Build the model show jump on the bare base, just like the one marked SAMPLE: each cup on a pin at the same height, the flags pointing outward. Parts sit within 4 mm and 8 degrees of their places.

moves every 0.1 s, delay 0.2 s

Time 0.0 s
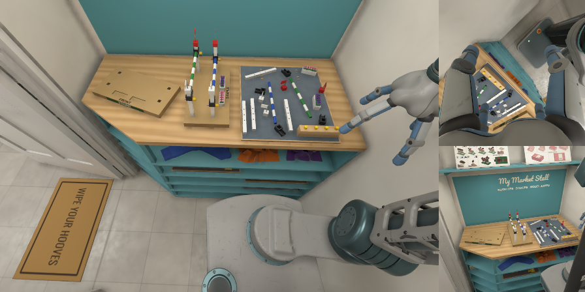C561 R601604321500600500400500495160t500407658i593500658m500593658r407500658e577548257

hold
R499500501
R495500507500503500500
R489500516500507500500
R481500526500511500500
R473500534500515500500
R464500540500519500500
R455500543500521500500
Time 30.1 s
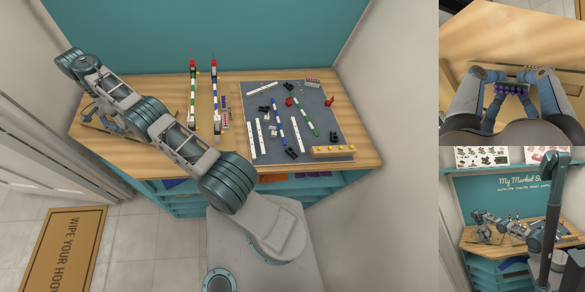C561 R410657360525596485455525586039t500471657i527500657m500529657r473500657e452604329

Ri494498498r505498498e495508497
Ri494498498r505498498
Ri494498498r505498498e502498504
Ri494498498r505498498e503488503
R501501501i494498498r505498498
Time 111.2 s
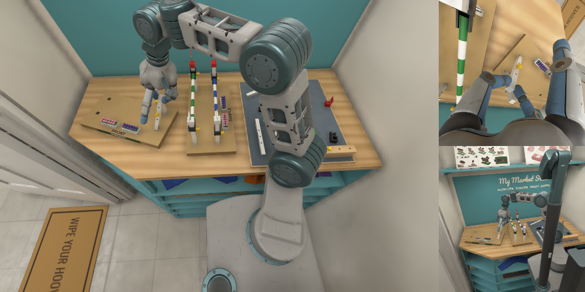C561 R448625367478597507409477534010t500487657i607500651m500515657r394500652e522556323

R482497491506500489500
R482499491506500488500
R483500491506500488500
R483501490506500489500
R489501493504500493500
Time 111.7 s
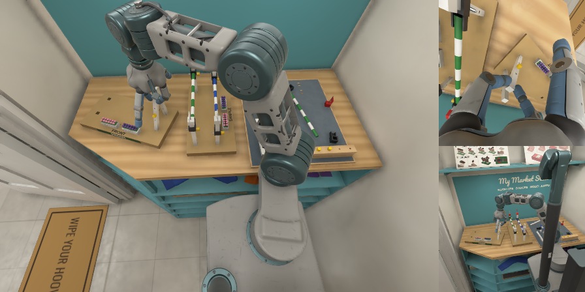C561 R442624365494599515406489532010t500487657i607500651m500515657r394500652e505557319

R497501496
hold
hold
hold
hold
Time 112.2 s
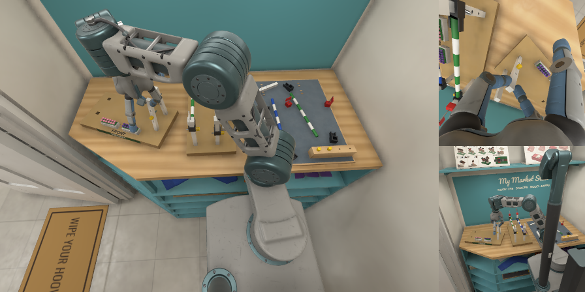C561 R438625362502598519405495532010t500487657i607500651m500515657r394500652e497558316

R494502497502500496500
R488505494504500493500
R487507492504500493500
R494506495
R500505499501500498500
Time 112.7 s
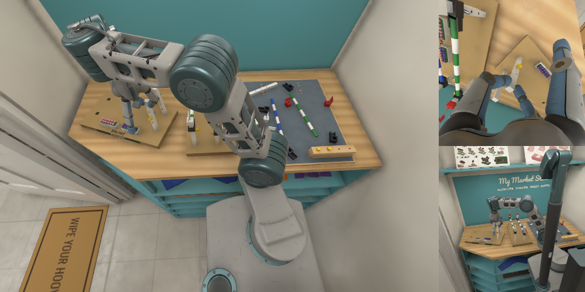C561 R435626361508597522405500532010t500487657i607500651m500515657r394500652e488559313

R500505499
hold
hold
hold
hold
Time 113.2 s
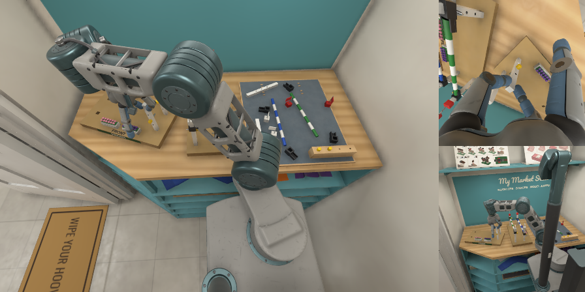C561 R434628360510597524405502532010t500487657i607500651m500515657r394500652e485559313

Rt500503499m500494498r501500501
R500499501t500501500m500498499r501500500
Rt500499500m500501500r499500500
R500500501499500501500t500497500m500503500r499500500
R501503505492498505500t500495500m500505500
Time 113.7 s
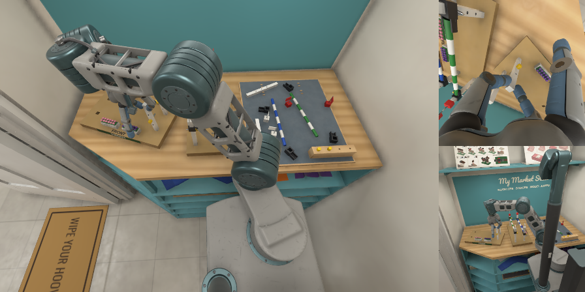C561 R434628360510597524405502532011t500486658i607500651m500516657r395500652e485559313

R503508511487494508500t500486500i508500494m500513500r493500495
R506514518491490507500t500489500i512500491m500509500r489500492
R502519520498486505500i513500491e523513519
R494523519498484507500i511500492r493500495
R491525519494484509500i507500494r495500495
